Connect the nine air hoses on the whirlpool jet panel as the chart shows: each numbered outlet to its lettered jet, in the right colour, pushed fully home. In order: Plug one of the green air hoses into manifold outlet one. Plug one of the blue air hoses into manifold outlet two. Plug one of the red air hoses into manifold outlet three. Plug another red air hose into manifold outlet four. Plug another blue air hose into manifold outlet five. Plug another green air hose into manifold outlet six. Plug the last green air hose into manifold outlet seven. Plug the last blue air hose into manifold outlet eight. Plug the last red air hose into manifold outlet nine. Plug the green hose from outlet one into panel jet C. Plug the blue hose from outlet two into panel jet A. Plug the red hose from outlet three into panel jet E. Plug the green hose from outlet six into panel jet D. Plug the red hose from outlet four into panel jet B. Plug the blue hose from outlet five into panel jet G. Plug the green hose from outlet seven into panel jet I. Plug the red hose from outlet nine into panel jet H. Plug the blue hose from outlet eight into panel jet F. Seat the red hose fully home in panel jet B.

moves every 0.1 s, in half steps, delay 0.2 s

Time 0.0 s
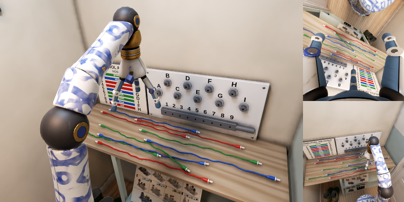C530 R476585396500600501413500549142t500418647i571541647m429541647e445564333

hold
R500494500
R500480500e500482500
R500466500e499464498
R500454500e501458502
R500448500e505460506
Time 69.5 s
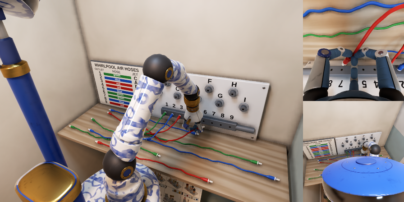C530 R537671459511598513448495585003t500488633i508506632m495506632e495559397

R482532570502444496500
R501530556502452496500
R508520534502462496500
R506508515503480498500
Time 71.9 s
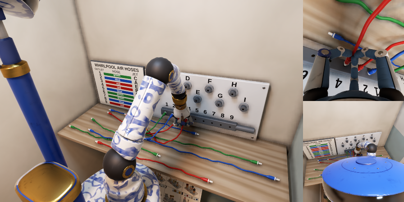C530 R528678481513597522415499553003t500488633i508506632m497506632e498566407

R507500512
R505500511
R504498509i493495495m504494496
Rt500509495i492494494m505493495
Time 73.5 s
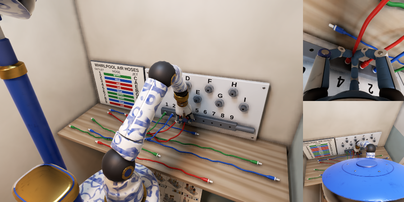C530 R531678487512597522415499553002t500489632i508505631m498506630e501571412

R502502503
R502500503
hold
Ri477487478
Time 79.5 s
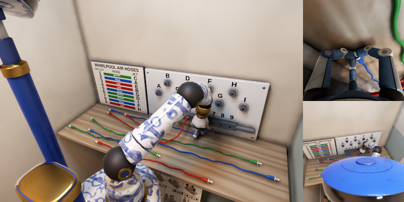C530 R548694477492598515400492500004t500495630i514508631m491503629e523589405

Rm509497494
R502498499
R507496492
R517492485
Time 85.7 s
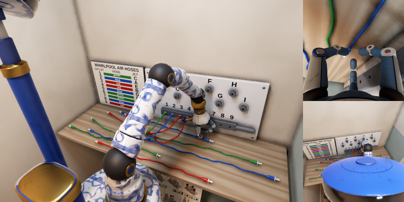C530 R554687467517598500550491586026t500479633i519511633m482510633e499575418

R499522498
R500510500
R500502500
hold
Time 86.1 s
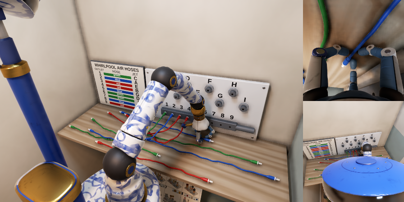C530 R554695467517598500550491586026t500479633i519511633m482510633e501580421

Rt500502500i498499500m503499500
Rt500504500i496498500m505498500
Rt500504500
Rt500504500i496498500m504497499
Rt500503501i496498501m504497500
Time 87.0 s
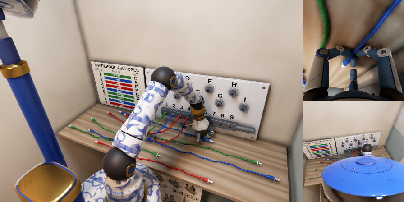C530 R554695467517598501550491586012t500486633i512508633m489506633e501580421

Rt500501499i499499499m502499498
Rt500505496i493495495m508496494
Rt500509494i488492491m513493490
Rt500512492i485491488m516491487
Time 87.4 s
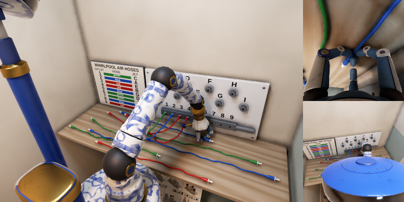C530 R554695467517598501550491586010t500487634i512507634m489506635e501580421

Rm515491488
hold
Rt500509495i489493492m512492491
Rt500506496i493495495m508495494
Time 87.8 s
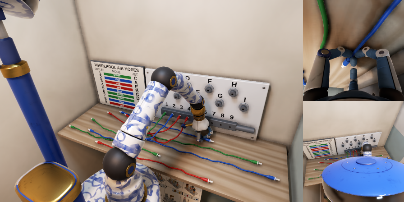C530 R554695467517598500550491586006t500488632i509507632m491506633e501580421

R500498500t500505497i494495496m507495495
R497486500
R494474499500496500500
R488466501498484501500
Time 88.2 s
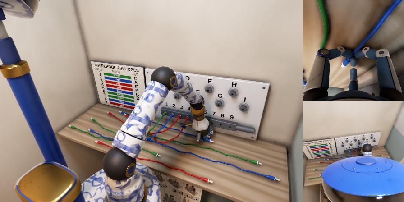C530 R554694467517598500550491586006t500488632i509507632m491506633e501580421

R484466502498470501500
R481472501498458501500
R483480500497448502500t500507496i493494495m509494493
R483484500497446502500t500508495i491493493m510494492
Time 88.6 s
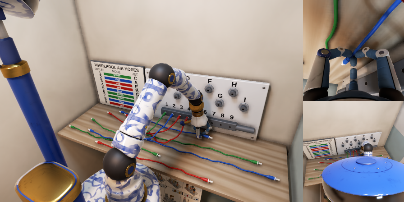C530 R551687467517598503535491593006t500488633i509507632m491506633e499575418

R483484500498446501500t500509494i490493492m512493490
R481486501500446500500t500510494i489492491m513492489
R482486503500444500500t500511493i488491490m514491488
R481486501500444500500i487491489m515491487
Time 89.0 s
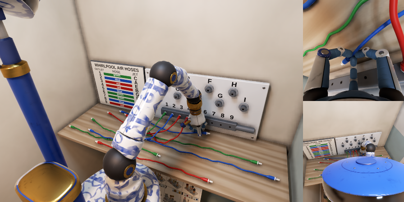C530 R547684467515599507494493600006t500488632i509507632m491505633e501571412

R481486501499446498500
R481488501500448497500
R481488501500446497500
R480488503500446497500m515492488
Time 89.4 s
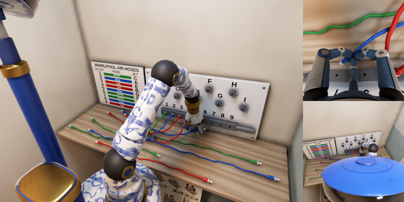C530 R543681468512598513453494588005t500488632i508507632m491505633e502568406

R480488507502446496500
R481490509502446496500i489490490
R484494509501448494500
R492500513502464496500i490490491m513492489
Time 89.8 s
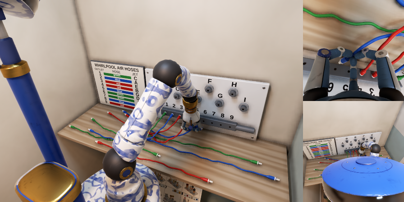C530 R538678469509598518421496561005t500488632i507508631m492505633e504566401

R498504514502480499500t500507496i494493495m509495493
R500502510t500505497i497494497m507496495
R500500503500498500500
hold
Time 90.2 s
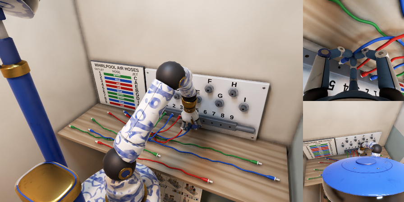C530 R537678472507598521409498541005t500488633i507508632m491505633e506567399

Ri496494496
hold
hold
R504498505502492499500
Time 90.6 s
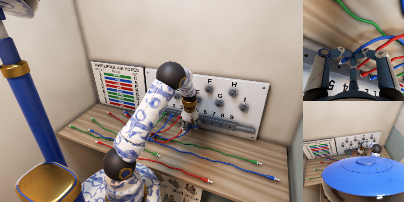C530 R537678472507598521409498541005t500488633i507508632m491505633e507568399

R508496511503484498500
R509498513503484498500
R511498512503484498500
R506498508
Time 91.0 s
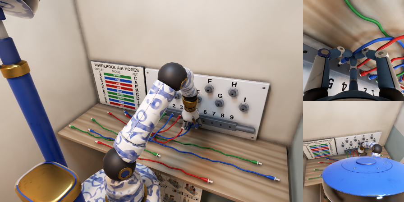C530 R538678474507597523406499534005t500488633i507508632m491505633e508568399

hold
hold
hold
hold
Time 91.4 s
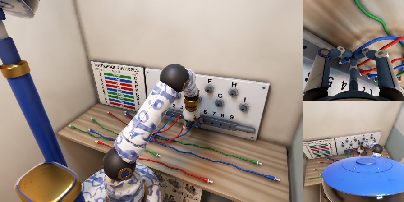C530 R539678475506597524404499528005t500488633i507508632m491505633e510570399

hold
R504500505
R505500511500498503500
R507500512
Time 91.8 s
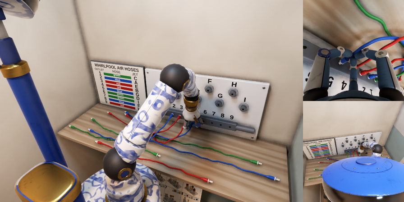C530 R539678475506597524404499528005t500488633i507508632m491505633e509570399

R505500511
Rt500506496i496493495m508496494
Rt500507496i494493494m509495493
Rt500508495i493492493m511494492
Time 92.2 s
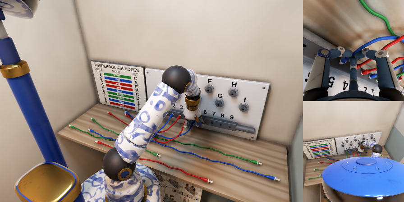C530 R540678477505597524404498528005t500488633i507508632m491505633e511572400

Rt500509494i492491492m512493490
R505498506t500512492i488489489m516491487
R508500514t500518487i481485481m522487478
R512500523t500519485i480484478m524486475
R517500530t500519485
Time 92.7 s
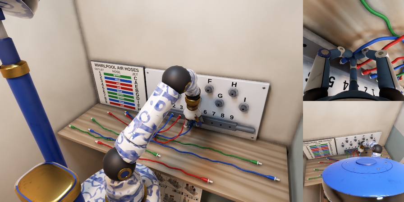C530 R540678478505597524404498528004t500488632i506508631m492505633e511572400

R518498534t500519485i482484479
R519498536
R519500533
R519500533
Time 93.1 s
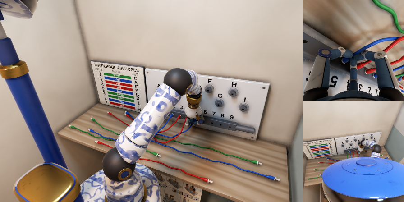C530 R542678481504597523404498528003t500490632i502509630m492505632e513575403

R517500530
R509500516
R501500502
R501500504
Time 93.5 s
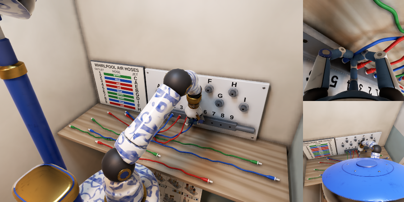C530 R542678481505597523404498528003t500491631i502509630m492506632e513576403

R504498509
hold
hold
R504500512
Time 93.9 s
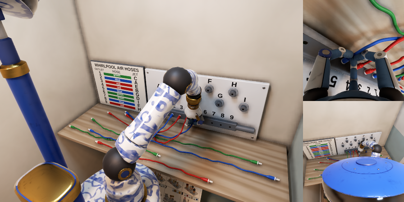C530 R542678480505597524404498528003t500490632i502509630m492505632e512574402

Rt500518486i483484480
Rt500511491i489488486m517489484
Rt500499498i503496497m502498495
Rt500490501i514502502m491504500
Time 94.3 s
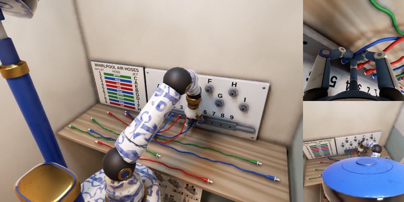C530 R541678480505597524404498528003t500490632i502509630m492505632e512574402

Rt500488502i516503503m489506501
Rt500489502i516502503m488505502
Rt500495501i512501502
Rt500499500m497501501
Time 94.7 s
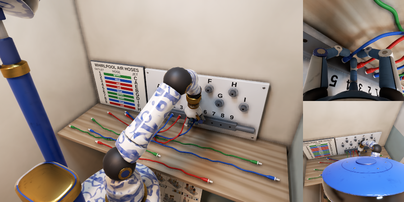C530 R542678481505597524404498528021t500480632i514511632m485509632e512574402

Rt500502500m497501501
hold
Ri501499501
Ri500499501m497500502
Ri499498501
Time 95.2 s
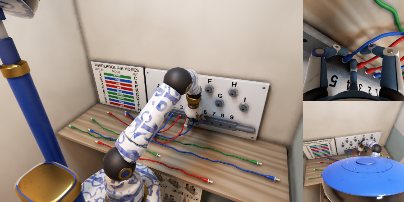C530 R542678481505597524404498528029t500479633i522512633m482511632e512574402

Ri498498500
R500498500
R495488494500502500500i498498499
R488474484500506500500i497498499
R472464471498522504500m501500500
R457460465496538508500i498500499m502500499
R446466460496550508500
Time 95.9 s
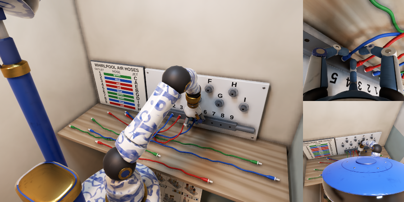C530 R541675480506597524405498530028t500479633i520510633m480511634e510571400

R439474460496556508500
R433482459496558508500
R432488461495560506500
R431492463495560506500
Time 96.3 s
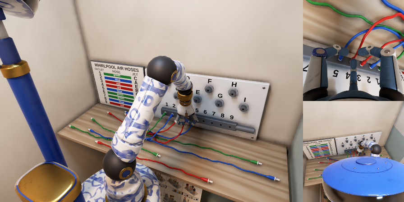C530 R530668471508598520421494561026t500479633i518510632m481511633e498561397

R430496462496560505500
R430498462496558505500
R428498463498558504500
R431502463498558504500
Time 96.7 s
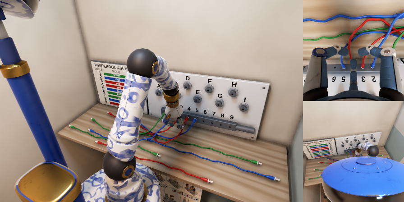C530 R516666464511598515452493587026t500479633i518510632m482511633e483554395

R431504463498560501500
R431508466498558501500
R432512465500558500500
R438522469500558500500
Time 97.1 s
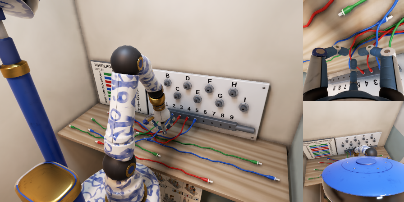C530 R499666454515599507501492600026t500479633i518510632m482511633e472550391

R446532473502556499500
R464534482502542499500
R483528490500526500500
R495516496500514500500
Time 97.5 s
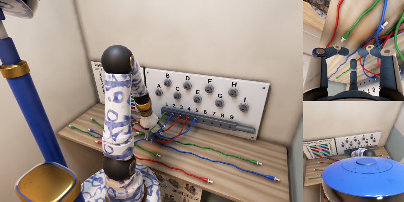C530 R485671447517598502543491590026t500479633i518510632m482511633e467549392

hold
hold
R496512501
R493530500
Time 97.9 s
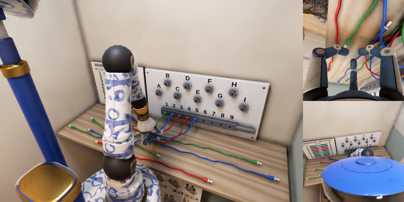C530 R483675446518598500554490583026t500479633i518510632m482511633e467550395

R493550500
R494562499
R496562501500498500500e511528556
R497554500
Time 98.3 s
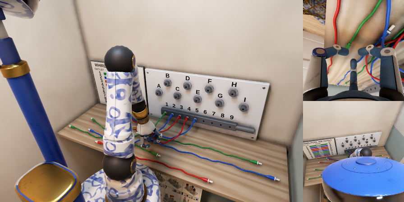C530 R481682446518598499554491583026t500479633i518510632m482511633e468553400

R499538498
R500522500
R500508500
R500502500
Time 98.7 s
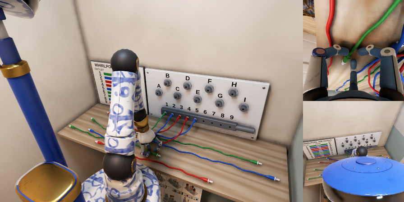C530 R481694446518598499554491584026t500479633i518510632m482511633e469558411

hold
Rt500502500i498499500m503498500
Rt500504500i496498500m504497500
Rt500504500i496498500m504497500
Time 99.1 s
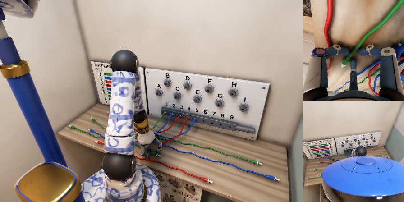C530 R481695446518598500554491584025t500479633i518510632m482511633e468559413

Rt500504500i496498500m505497500
Rt500504500i496498500m505498500
Rt500504500i496498500m505498500
Rt500504500i496498500m505497500
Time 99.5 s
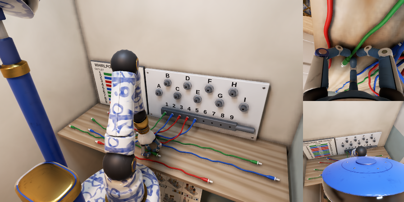C530 R481695446518598500554491584015t500484633i514508632m487507633e468559413

Rt500505500i495497500m505497500
Rt500506499m505496499
Rt500503497i496498497m505497496
Rt500508495i490494493m511494492
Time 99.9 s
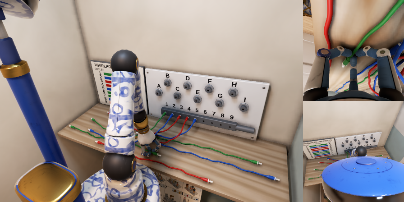C530 R481695446518598500554491584010t500487634i512507634m490506634e468559412

Rt500511491i485491488m516491487
Rt500512492i484491488m516491487
Rt500509494i489493492m512493491
Rt500506496i493495495m509495494
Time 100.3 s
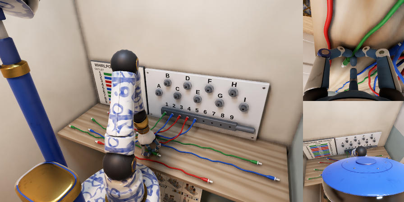C530 R481695446518598500554491584007t500488633i510506633m491505634e468559412

hold
hold
R503484500
R508468501500498500500
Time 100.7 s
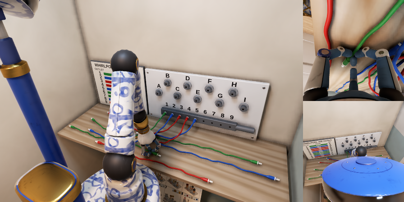C530 R481695446518598500554491584006t500488633i509507633m491505634e468559412

R524456502498484501500
R540448508498468504500
R558452512498454504500t500507496i493495495m510494493
R569464514498446501500t500508495i491494493m511493491
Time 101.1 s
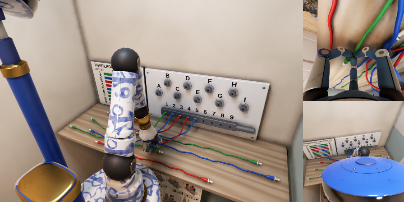C530 R484687447517599501546491588006t500488633i509506632m491506634e470556406

R573474516498444501500t500509494i490493492m512492490
R576480516498444501500t500510493i489492491m514492489
R578484515500442500500t500511493i488491490m515491488
R577486518499442498500t500512492i487490489m516490486
